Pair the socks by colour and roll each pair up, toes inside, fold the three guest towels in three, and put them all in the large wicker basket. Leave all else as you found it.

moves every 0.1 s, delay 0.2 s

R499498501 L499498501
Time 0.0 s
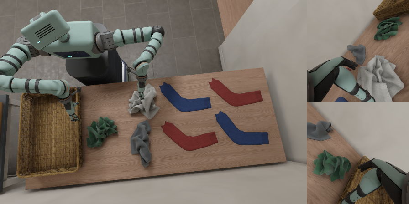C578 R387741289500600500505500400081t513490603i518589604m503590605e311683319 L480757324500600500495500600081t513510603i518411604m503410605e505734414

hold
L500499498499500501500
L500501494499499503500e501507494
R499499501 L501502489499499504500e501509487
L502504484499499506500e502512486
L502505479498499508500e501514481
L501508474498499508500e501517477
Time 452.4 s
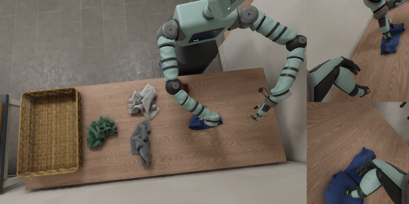C578 R586788281455589500589545500042t513512605i518567605m503566605e528721322 L657760291500600500537500593045t512490605i518432605m503432605e694708380

Rt500501500i500498500
Rt500502500
Rt500506499i500495499m500497499
Rt500501500i500499500m500499500
R498496501500500498500t500499500i500501500m500501500
R498493501500500495500
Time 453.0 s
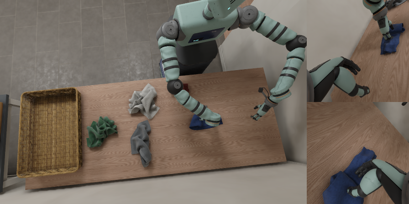C578 R586788281454589500589546500034t513516604i518562605m503563605e529721323 L657760291500600500537500593045t512490605i518432605m503432605e694708380

R497490502500500491500t500496500i500504500m500503500
R497487502499500488500e478497498
R497488501499500488500t500495500i500504500m500504500
R496491501500500490500
R496494501501501492500t500495500i500505500m500505500
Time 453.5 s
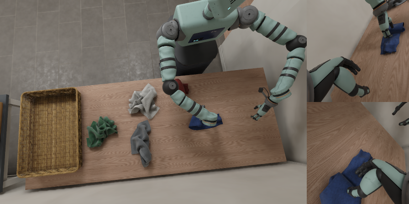C578 R586784281468595499595532500041t513513604i518566605m503566605e519720322 L657760291500600500537500593045t512490605i518432605m503432605e694708380

R496495500500501493500
R495495500500501494500t500496500i500504500m500504500
R493496501500501495500t500496500i500504500m500504500
R493496501500501495500t500496500i500504500m500504500
R493496501500502495500t500494500i500505500m500505500
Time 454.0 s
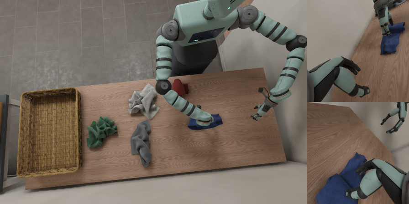C578 R584782281481598500598519498052t512507604i518572605m503572605e511721322 L657760291500600500537500593045t512490605i518432605m503432605e694708380

R492497501500502495500
R492497501500501496500t500494500i500506500m500506500
R491497501500502496500i500504500m500504500
R492497501500502496500t500494500i500506500m500506500
R492497500499502497500
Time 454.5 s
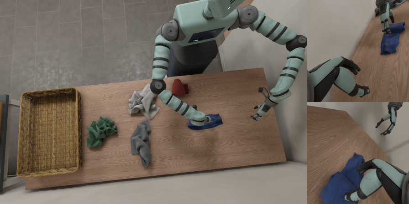C578 R581780281490599500599510496066t512500604i518579605m503579605e503723323 L657760291500600500537500593045t512490605i518432605m503432605e694708380

R492497501499501497500t500495500i500505500m500506500
R492498501500501496500t500496500i500504500
R493498501500501496500t500496499i500504499m500505500
R493498501500502496500t500497499i500503499m500504500
R493498501500501496500
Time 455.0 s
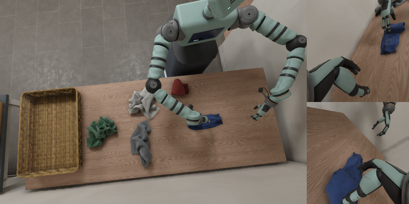C578 R577780281497600500600503493081t512493604i518587605m503586605e497724325 L657760291500600500537500593045t512490605i518432605m503432605e694708380

R494498501499500496500
R495499501499500496500
R496503501500500496500i500499500
R496509501500500496500i500499500
R497512501499500495500t501501500m500498500
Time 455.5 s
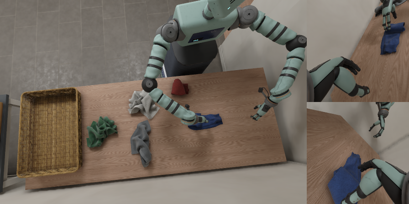C578 R574780281505600499600495491081t512490603i518589604m503589605e493727327 L657760291500600500537500593045t512490605i518432605m503432605e694708380

R497514502499500495500
R498513502500500495500t500504501i500502499m500499500
R499510501500500495500t500502501i500501500m500498500
R499507501499500495500t500504501i500500499m501500500
R499504501499501495500t500507501i500501500m500498500
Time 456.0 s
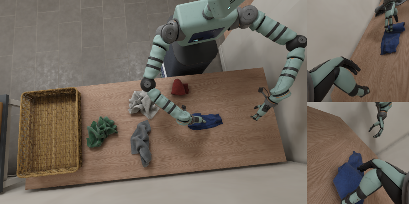C578 R573787281514599499599486491081t513492604i518584606m503588605e491734330 L657760291500600500537500593045t512490605i518432605m503432605e694708380

R499501501499501496500t500503500m500498500
R500499501499500497500t500502500i500497500m500495500
R500499501500500497500t500502500i500496500m500495500
Ri500498500m500495500
R500498501500500498500t500504500i500496499m500495500
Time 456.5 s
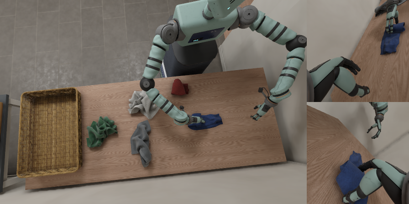C578 R573789281521598498597479491074t513497605i518582606m503584605e490738332 L657760291500600500537500593045t512490605i518432605m503432605e694708380

Rt500504500m500495500
R501499502500500498500i500505499m500499500
Rt500509500i500502500m500497500
R500498501499500498500t500512500i500498500m500495500
R500498501i500493500
